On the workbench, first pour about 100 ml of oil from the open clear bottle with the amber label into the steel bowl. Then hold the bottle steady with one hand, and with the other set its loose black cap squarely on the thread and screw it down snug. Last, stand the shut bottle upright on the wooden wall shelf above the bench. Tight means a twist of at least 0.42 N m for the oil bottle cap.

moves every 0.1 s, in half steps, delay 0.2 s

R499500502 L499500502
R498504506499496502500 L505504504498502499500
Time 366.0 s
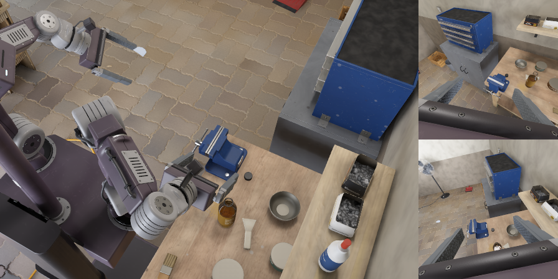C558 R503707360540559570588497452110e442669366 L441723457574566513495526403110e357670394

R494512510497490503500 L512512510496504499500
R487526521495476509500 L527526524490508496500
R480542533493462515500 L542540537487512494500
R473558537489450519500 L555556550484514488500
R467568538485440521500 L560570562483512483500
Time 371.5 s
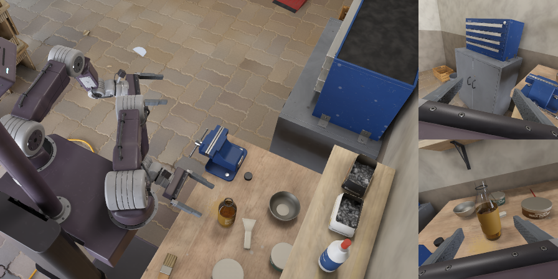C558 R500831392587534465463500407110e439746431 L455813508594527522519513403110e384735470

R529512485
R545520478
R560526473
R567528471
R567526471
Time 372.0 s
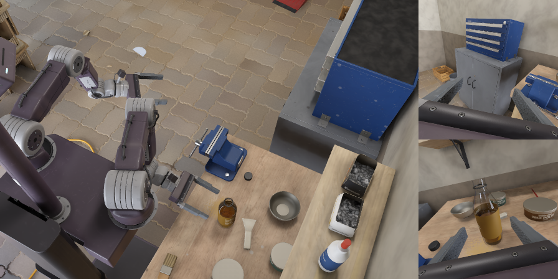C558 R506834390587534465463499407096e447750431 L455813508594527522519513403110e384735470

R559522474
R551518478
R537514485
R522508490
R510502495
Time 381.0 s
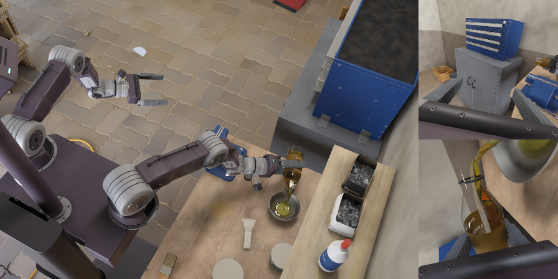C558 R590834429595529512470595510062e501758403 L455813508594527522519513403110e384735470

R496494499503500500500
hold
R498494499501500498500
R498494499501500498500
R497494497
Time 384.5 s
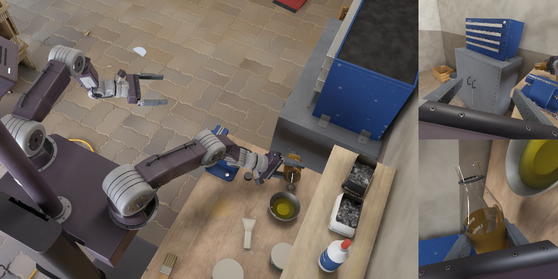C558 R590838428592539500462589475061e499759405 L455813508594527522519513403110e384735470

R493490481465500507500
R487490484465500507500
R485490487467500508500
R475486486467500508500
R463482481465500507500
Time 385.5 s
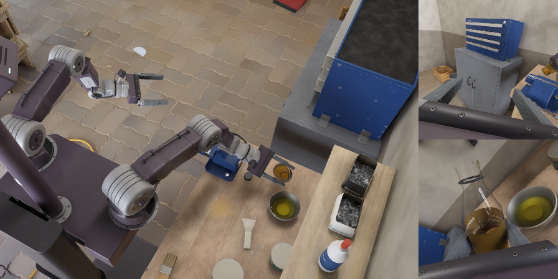C558 R576832419586545474452551429061e495749412 L455813508594527522519513403110e384735470

R408462460468500504500
R405462460469500505500
R405466460472498505500
R402472460473498503500
R402478460476498503500
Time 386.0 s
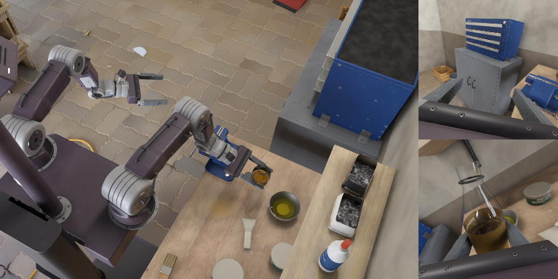C558 R553823411584541464451526417061e487735419 L455813508594527522519513403110e384735470

R402488460476500503500
R403500459479500503500
R406518461482498503500
R414538462486498501500
R431564470492498501500
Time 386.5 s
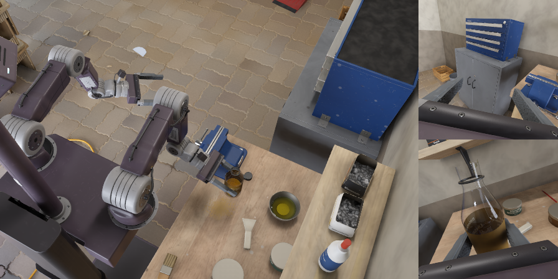C558 R528821402583536458453506412061e472732427 L455813508594527522519513403110e384735470

R452580479496498502500
R474576488
R490558494
R498536496
R500520497
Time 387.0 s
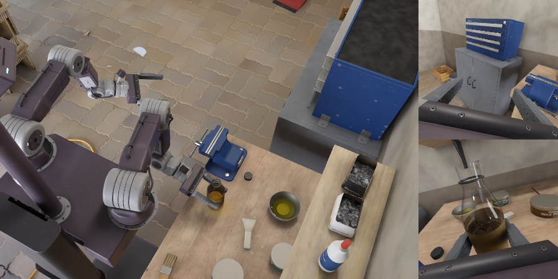C558 R514838397584533457454500411061e458750430 L455813508594527522519513403110e384735470

hold
hold
R498498499
hold
hold
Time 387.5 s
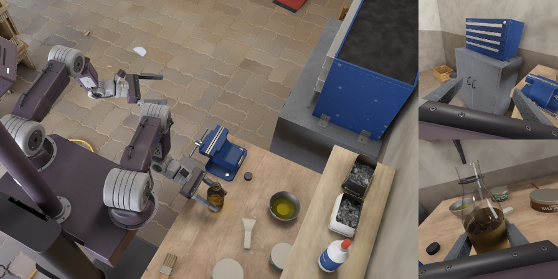C558 R514842396584534457454500411061e458755429 L455813508594527522519513403110e384735470

hold
hold
R503500497
hold
hold
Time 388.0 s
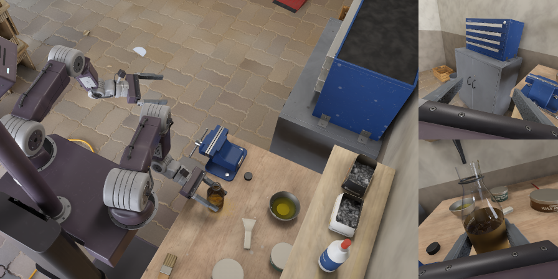C558 R514842397584534457454500411061e458755429 L455813508594527522519513403110e384735470

hold
R500502497500500500540
R500502497500500500540
R501502498500500500540
R501498498500500500522
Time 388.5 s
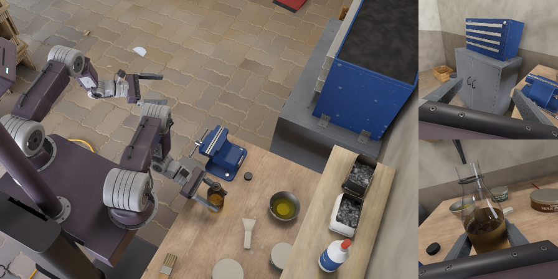C558 R514842396584534457455500411073e458755429 L455813508594527522519513403110e384735470

hold
hold
hold
hold
hold
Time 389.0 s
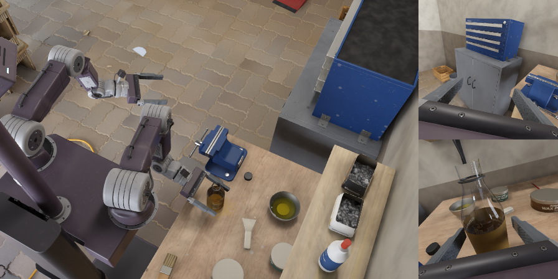C558 R515842396584534457455500411101e458755429 L455813508594527522519513403110e384735470

hold
R494496500
R489492504
R475482510
R459472517
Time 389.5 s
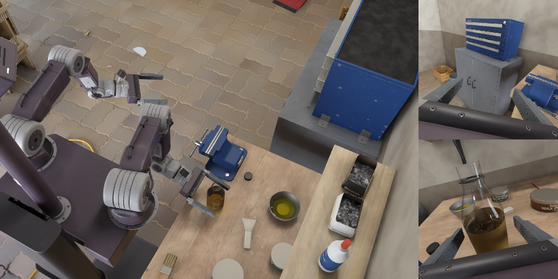C558 R514841397584534457454500411110e458755429 L455813508594527522519513403110e384735470

R444460525 L497498492
R434452530 L490496484499502502500
R436440534499502502500 L483492467499506504500
R445424539497504500500 L478488446499510507500
R463408542495512506500 L475486425498514509500
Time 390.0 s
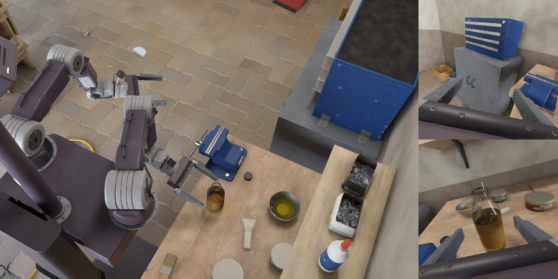C558 R501832404584534458455500411110e446747432 L454813506594528521519513403110e384734470

R481396544490520515500 L476482408498518509500
R496394541488528529500 L483480398496522507500
R508402533485532545500 L492480393496522505500
R516422527487528558500 L502480391496524505500
R522444524496522565500 L512482389495526503500
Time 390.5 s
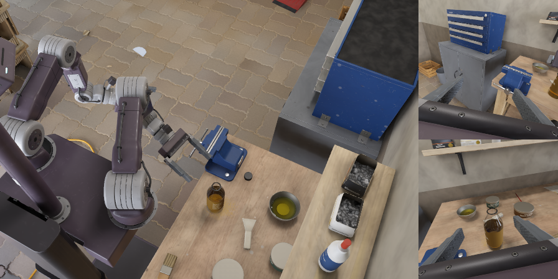C558 R494808415570544443443486419110e445723429 L447809485593535508504512401110e381723469

R529468525505516568500 L520488391494528500500
R536486529515508568500 L532496393494528500500
R547506535525500566500 L542506399494528500500
R560522541536492560500 L551516407494528500500
R577540543543486551500 L558526415496526502500
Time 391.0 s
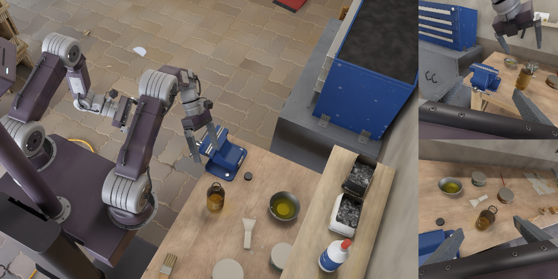C558 R501798423525575439451455425110e466707420 L452806458592537486482508402110e387717466

R590556543548484539500 L561532420496524502500
R596570536549484526500 L563536427496520502500
R597578526545488515500 L564538431497518500500
R590586515540490506500 L563540433497516500500
R581594504534492498500 L562542435497516500500
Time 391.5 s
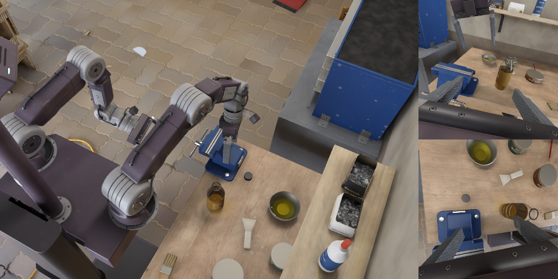C558 R524812433497597474475475407110e487711411 L468814437586537465461503408110e404724458

R566596497526496494500 L560542433496514499500
R548594491518498494500 L559542432496510499500
R528578489512500495500 L555540436498508499500
R509554492 L548536444498506499500
R498530496503500497500 L535528456498504499500
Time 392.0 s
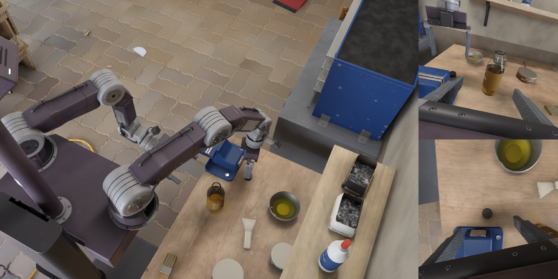C558 R542835433498600498479498402110e501728404 L484826419581536453450500414110e419737446

L522520471498502499500
L512510486
hold
hold
L497500500
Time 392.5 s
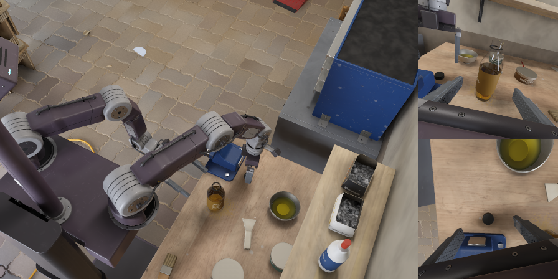C558 R543841433500600500479500402110e503733403 L492832410580534450447500415110e425746437

hold
hold
hold
L496498502
R494496500
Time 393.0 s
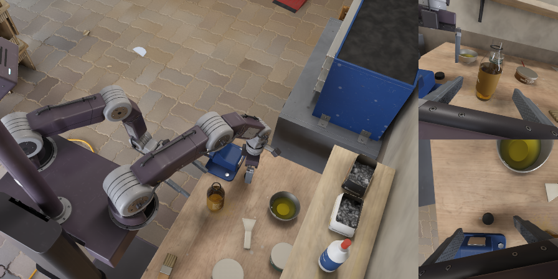C558 R543841433500600500479500402110e503733403 L492832410580534450447500415110e425746437

L494498500
L496498499
hold
hold
R498512499500500500493 L511504491500500500474
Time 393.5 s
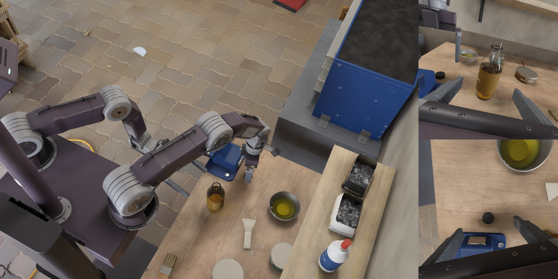C558 R543841433500600500479500402110e503732403 L491832410580534450447500415110e425746437

R497530500 L524510481
R496550499 L540518472
R498560499501500498493 L554520465
R498560499 L560524462
R497552500500500500493 L557524462501500498500
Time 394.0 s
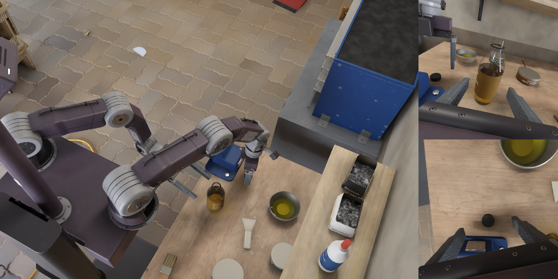C558 R542849433500600500479500402096e503738403 L498835406579534450447499415084e427749433

R496536499 L551522465
R496522499501500498493 L545518470
L531512479
R497500500501500498493 L518508489
L507502495
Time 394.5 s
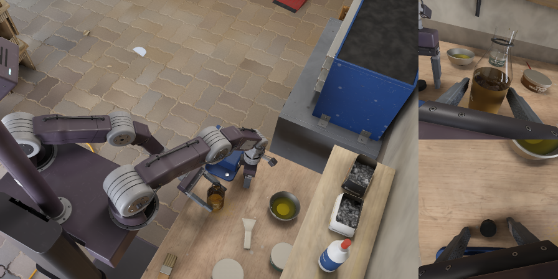C558 R543860433500600500479500402082e503751403 L511840397579534450446500416084e428761423

R497498497500500500493
R497498497
R497498497500500500493
L497498497
R497496500500500500495
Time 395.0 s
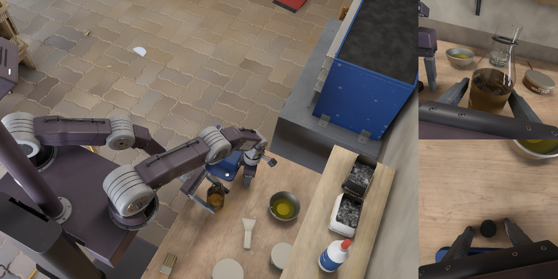C558 R543860433500600500479500402061e503751403 L514842396580534450447500415084e428763421

L498498499500500500493
R496498499500500500493 L497498500
R497498497
R498496499500500500493 L496498499500500500493
hold
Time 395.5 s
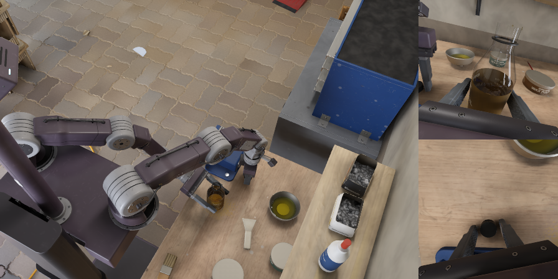C558 R542860433500600500479500402049e503752403 L514842396580534450447500415077e428763421

R496498499500500500493 L498498499500500500493
hold
R498498499501500498493 L496498499500500500493
hold
hold
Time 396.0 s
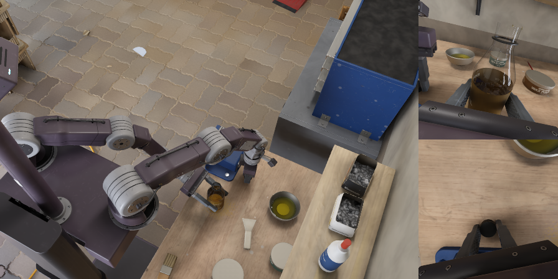C558 R542860433500600500479500402033e503752403 L514842396580535450447500415064e428763421

R494486498
R491464492500500500493 L498498499500500500493
R485434487500500500504 L498498499500500500504
R479406479
R473390474
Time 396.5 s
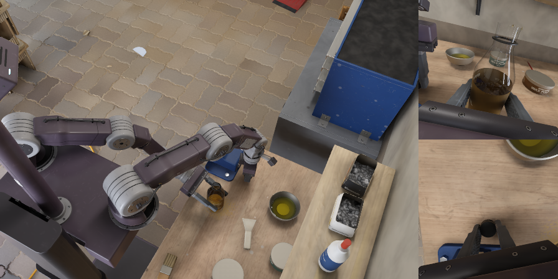C558 R542855432500600501479501402032e503747403 L514842396579535450447500415063e428763421

R468388470
R465390467497498503500
R463392466497496503500
R460394460499492502500
R456398456499486502500
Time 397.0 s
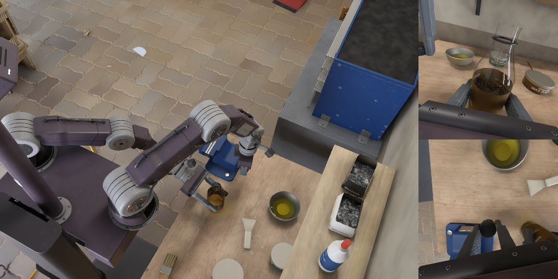C558 R535828425501600501480501402032e500716400 L514842396579534450447500415063e428764421

R448404450499478502500
R441412443499470502500
R433432434499460502500
R425458425497448503500
R431490430497448503500
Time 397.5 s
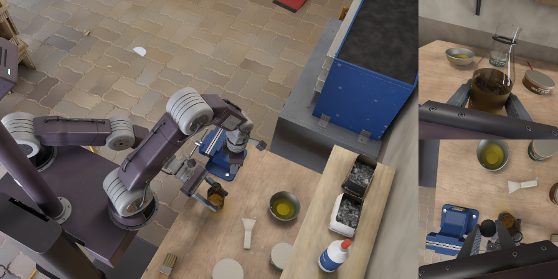C558 R524806415501600501495501400032e488690389 L514842396579534450447500415063e428764421

R444522446497456500500
R463534466497472500500
R482528484499486502500
R494516495
hold
